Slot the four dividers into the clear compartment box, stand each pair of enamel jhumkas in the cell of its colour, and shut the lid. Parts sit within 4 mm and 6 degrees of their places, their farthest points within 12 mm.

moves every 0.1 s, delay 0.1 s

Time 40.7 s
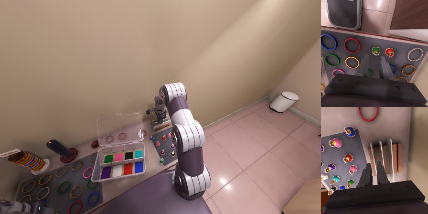C545 R501678381500600500456500590018e514571334 L370678250500600500409500459031e398557244

R502518500
R501514499
R501509499
R501505499
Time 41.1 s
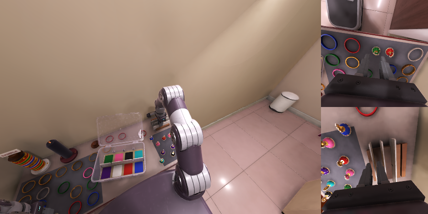C545 R501685381500600500456500590018e513575337 L370678250500600500409500459031e398557243

R501502499
R500500500500500500483
hold
hold
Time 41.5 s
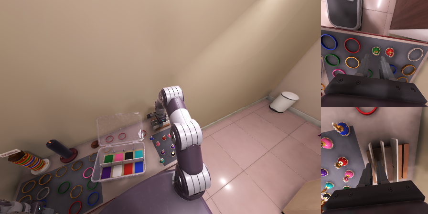C545 R501687381500600500456500590002e513575337 L370678250500600500409500459031e398557244

hold
R501498499
R501492499
R501483499
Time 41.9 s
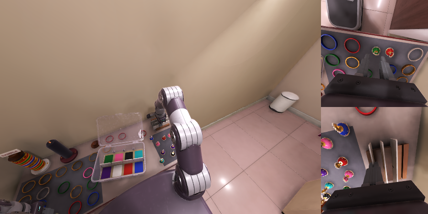C545 R501686381500600500456500590002e513574336 L370678250500600500409500459031e398557244

R500468498
R499456494500499500500
R495455483499496500500
R489460472499493500500
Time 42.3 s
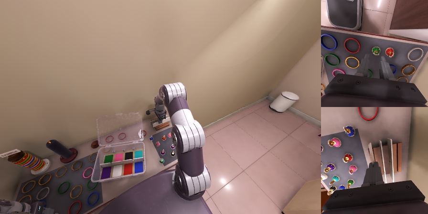C545 R501671379500600501454499589002e514563328 L370678250500600500409500459031e398557243

R483475459499490500500
R479489449499488500500
R476497443499486500500
R474499439499485500500
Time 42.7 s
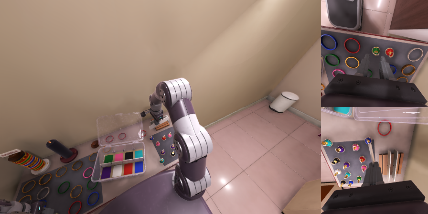C545 R492662361500600501441499581002e511553313 L370678250500600500409500459031e398557244

R474500439499485500500
R474500439499485500500
R471500440498484501500
R468500444498483501500
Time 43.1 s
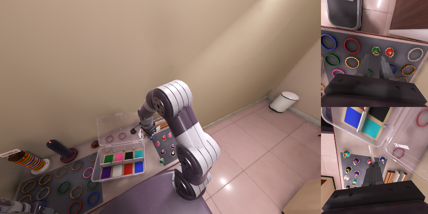C545 R480662335501600502424500565002e507549299 L370678250500600500409500459031e398557244

R463500448498481501500
R458500453498479501500
R453500460499478500500
R449500468499477500500
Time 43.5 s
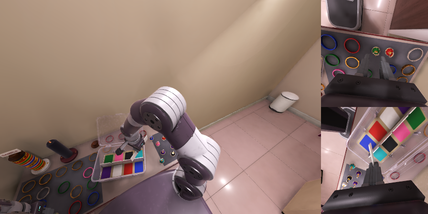C545 R462662314501600501408501540002e498550291 L370678250500600500409500459031e398557244

R446499476499476501500
R447499483499477501500
R453500489499480501500
R459501493499483501500
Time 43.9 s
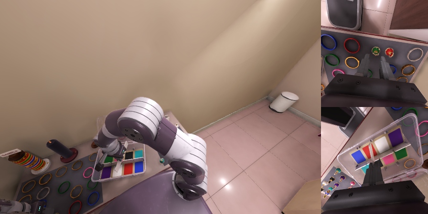C545 R440662305502600501400502506002e485556289 L370678250500600500409500459031e398557244

R468502495499486501500
R476504496500489501500
R485505497500493501500
R493504499500496501500
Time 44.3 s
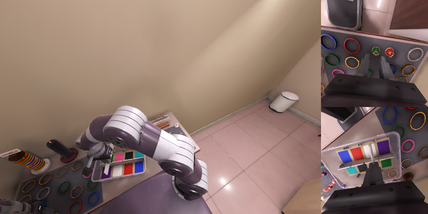C545 R426663303502600500401502487002e478562289 L370678250500600500409500459031e398557244

R498502500
hold
hold
hold
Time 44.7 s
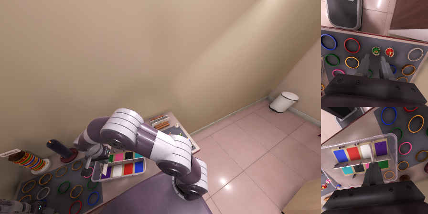C545 R425664303501600500401501485002e477563289 L370678250500600500409500459031e398557244

hold
R501506500
R500513500
R500518500500500501500
R500521500
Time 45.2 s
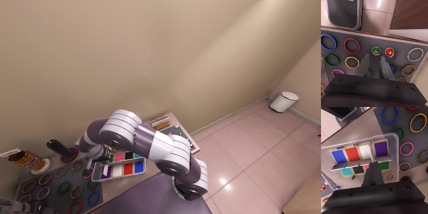C545 R424670303501600500401501485002e475565290 L370678250500600500409500459031e398557244

R501522500
R501519500
R502518499
R501516499
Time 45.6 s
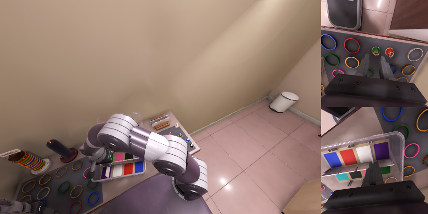C545 R424679303500600500401500485002e471570291 L370678250500600500409500459031e398557244

R502515500
R501514500
R500512500
R500510500
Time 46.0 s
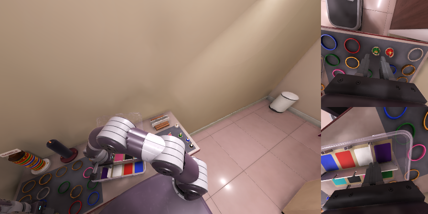C545 R424685304500600500401500485002e469574291 L370678250500600500409500459031e398557244

R501508499
R501506499
R501504500
R501503500
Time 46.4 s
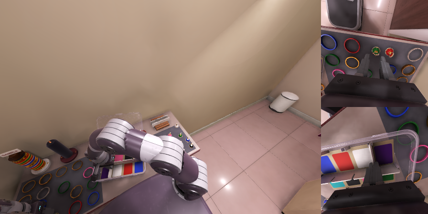C545 R424687303500600500401500485002e468576292 L370678250500600500409500459031e398557244

hold
hold
R501500500
hold
hold
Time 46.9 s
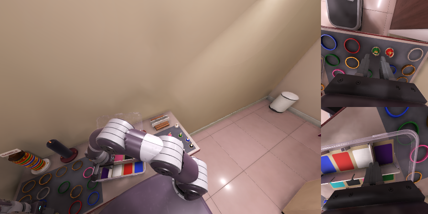C545 R424687304500600500401500485002e468576292 L370678250500600500409500459031e398557244

hold
R501499500
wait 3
R501499500500500500515
hold
hold
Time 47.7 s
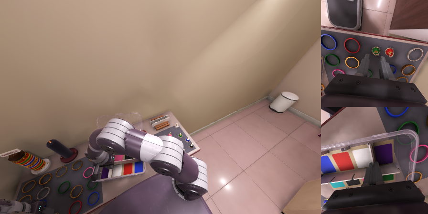C545 R424687304500600500401500485017e468576292 L370678250500600500409500459031e398557244

R502496499
R502491499
R504481501500501500500
R508468503500502500500
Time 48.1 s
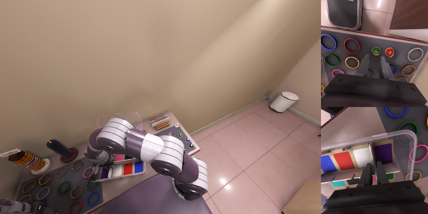C545 R425685303500600500401500485017e470573291 L370678250500600500409500459031e398557244

R519463509500506500500
R533467517500510500500
R544474524500514500500
R551484527500516500500
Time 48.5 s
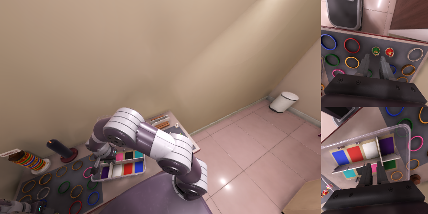C545 R435670309499600500400499497017e483560293 L370678250501600500409500459031e398557244

R553492529500517500500
R554496531500518499500
R552499533500518499500
R551500535500519499500
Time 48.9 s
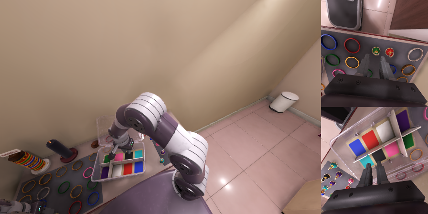C545 R457667322499600500403499523017e496554299 L370678250501600500409500459031e398557244

R548500539500519499500
R545500543501519499500
R540500546501520499500
R535499549500520499500
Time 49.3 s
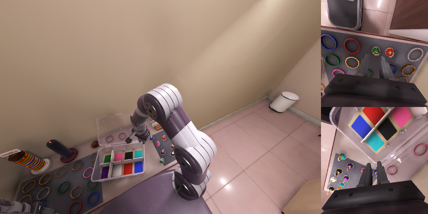C545 R477667339498600499413499550017e505554308 L370678250501600500409500459031e398557244

R530499552500520499500
R525500555501520499500
R522501556501519499500
R519502552501518499500
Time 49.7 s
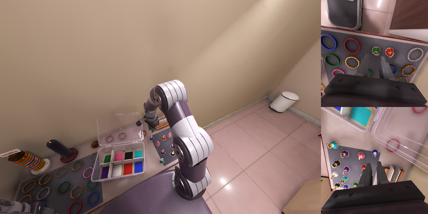C545 R489667362499600499432500573017e510559321 L370678250500600500409500459031e398557244

R517504547501516499500 L501499499
R515506540501514500500
R511509532502511500500
R508512524502508500500
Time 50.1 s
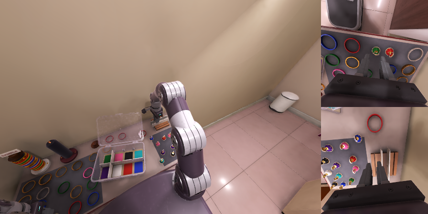C545 R495669381499600499450500587017e512567331 L370678250500600500409500459031e398557243

R506512514501505500500
R503509507
R501505503
hold
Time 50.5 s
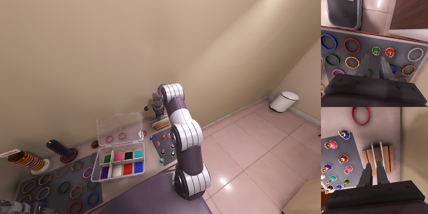C545 R497674387499600499456500590017e512572335 L370678249500600500409500459031e398557243

R501500499
hold
hold
R501500500
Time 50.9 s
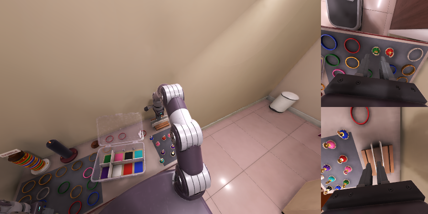C545 R497674387499600500455500590017e512572335 L370678250500600500409500459031e398557244

R502505500
R503511500500500499500
R503517500
R503521500
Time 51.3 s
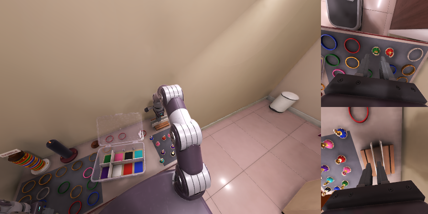C545 R498679387500600500455500590017e512575337 L370678250500600500409500459031e398557244

R502519500
R501513500
R501509499
R501505499
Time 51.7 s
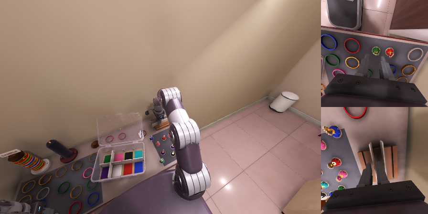C545 R498686387500600500455500590017e512579339 L370678250500600500409500459031e398557243

hold
R501500500500500500483
hold
hold
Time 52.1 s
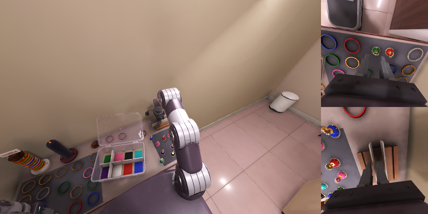C545 R498687387500600500455500590002e512580340 L370678250500600500409500459031e398557244

hold
R500498499
R500492499
R501484499
R501470498
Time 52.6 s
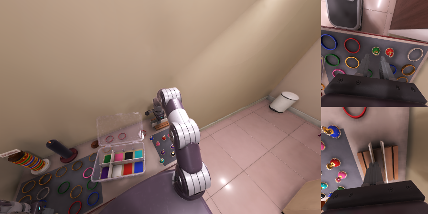C545 R498684387500600500455500590002e512577338 L370678249500600500409500459031e398557243

R500457496
R498453487500498500500
R495455477500495500500
R490467464499491500500
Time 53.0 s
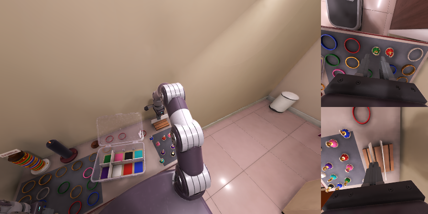C545 R497667384500600501453499588002e513564328 L370678249500600500409500459031e398557243

R486483453499489499500
R484493445499487499500
R483497440499486500500
R482499437499485500500
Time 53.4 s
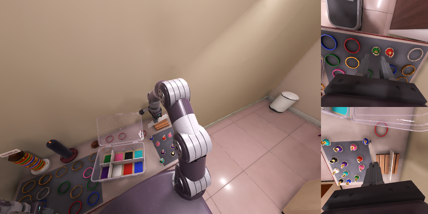C545 R491660363501600501439500579002e511554313 L370678250500600500409500459031e398557244

R482500438499485500500
R481501440498485501500
R478500441498484501500
R475500444498482500500
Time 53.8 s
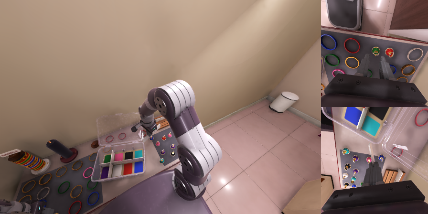C545 R482660337501600501422500563002e509549299 L370678250500600500409500459031e398557244

R470500447499479500500
R464500453499477501500
R459500459498475501500
R457500469498475500500
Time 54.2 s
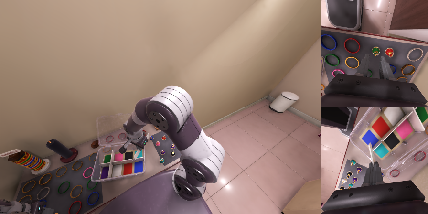C545 R467660316501600501406501535002e503548291 L370678250500600500409500459031e398557244

R456499478499475500500
R459500485499477501500
R464503490499480501500
R473506494499485501500
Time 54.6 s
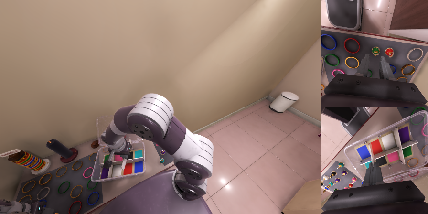C545 R449660307502600500400502500002e492553289 L370678250500600500409500459031e398557244

R481509496500489501500
R490510497500494501500
R496508498
R499504499500499500500
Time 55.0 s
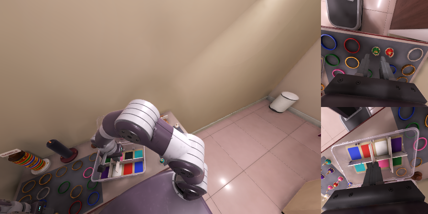C545 R441664306501600500401501486002e487556290 L370678250500600500409500459031e398557244

hold
hold
R502499500
hold
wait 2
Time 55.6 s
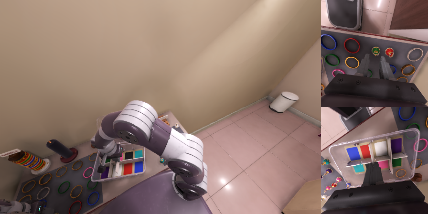C545 R441665306501600500401501486002e486557290 L370678250500600500409500459031e398557244

R501506500500500501500
R501513500
R501518500
R501521501500500501500
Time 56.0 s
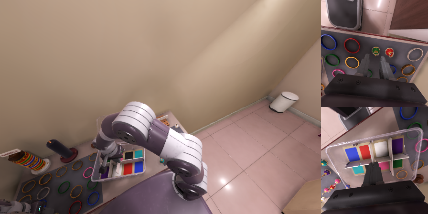C545 R441670306501600500401501486002e484559291 L370678250500600500409500459031e398557244

R501521500
R501519500
R501517500
R501516500
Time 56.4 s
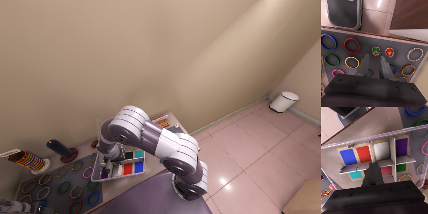C545 R441679306500600500401500486002e480564293 L370678250500600500409500459031e398557244

R502515499
R502513499
R501511500
R501510500
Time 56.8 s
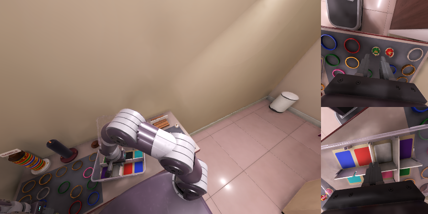C545 R441685306500600500401500486002e477568293 L370678250500600500409500459031e398557244

R501508500
R501506500
R501504500
R501503500
